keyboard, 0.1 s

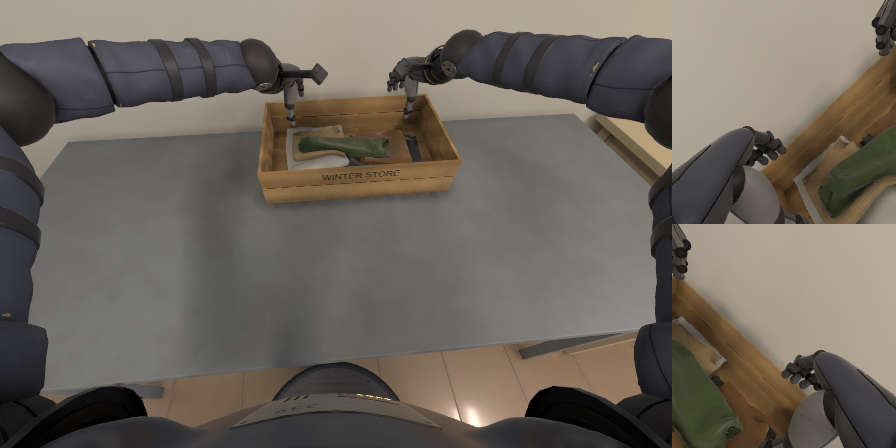R 160 369 644, -8 97 24, -29 -26 92, 80, tips 15 -1 124, 21 94 125, 4 95 125, -13 94 122, -28 96 107. L -101 369 616, 3 97 26, -11 26 -96, 80, tips 15 0 124, 21 -94 125, 4 -95 125, -13 -94 122, -28 -95 107. Base. Head 0 55. Camera 551, 0 82 57, 100 0 0

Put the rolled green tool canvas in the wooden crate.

R> r4 s7 e1 z2 thumb 0 -1 0 index 0 2 0 ring 0 2 0 L> d1 r5 s6 z2 thumb 0 1 0 index 0 -2 0 ring 0 -2 0 little 0 -2 -1
